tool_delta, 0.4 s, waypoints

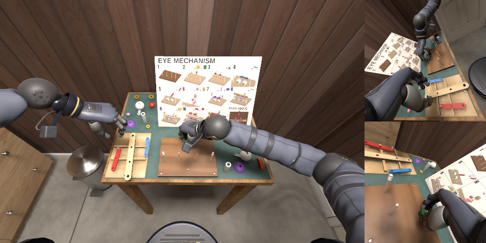R 22 577 347, 0 100 0, -65 0 76, 15, tips 14 32 125, 23 63 126, 6 61 126, -10 43 56, -22 41 51. L -230 456 303, 0 100 0, -95 0 -32, 25, tips 16 -27 124, 24 -67 125, 6 -67 125, -10 -40 66, -21 -39 60. Base. Head 0 52. Camera 1472, 0 79 62, 100 0 0

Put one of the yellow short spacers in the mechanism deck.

R500500499500500500515t501492500i500505500m500508500r500499504l501497505 L444440557500501541487t500498499i499501501m500502501r499500500l501500500 B500500500 E500500
